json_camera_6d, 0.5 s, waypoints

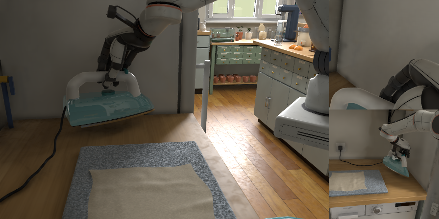R -175 -87 895, -39 87 31, -42 -47 78, 7, tips 21 52 175, 30 85 178, 6 76 177, -17 76 172, -39 121 156. Camera 1298, 1 -94 -34
{"arm": {"position": [-0.175, -0.087, 0.895], "rotation": [-0.820, -0.175, -0.545, -0.418, -0.468, 0.779], "gripper": 0.007, "thumb": [0.021, 0.052, 0.175], "index": [0.030, 0.085, 0.178], "middle": [0.006, 0.076, 0.177], "ring": [-0.017, 0.076, 0.172], "little": [-0.039, 0.121, 0.156]}}

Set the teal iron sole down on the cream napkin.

{"arm": {"position": [-0.165, -0.081, 0.865], "rotation": [-0.819, -0.174, -0.546, -0.419, -0.468, 0.778], "gripper": 0.000, "thumb": [0.025, 0.079, 0.165], "index": [0.029, 0.066, 0.171], "middle": [0.007, 0.070, 0.174], "ring": [-0.017, 0.074, 0.171], "little": [-0.039, 0.127, 0.155]}}
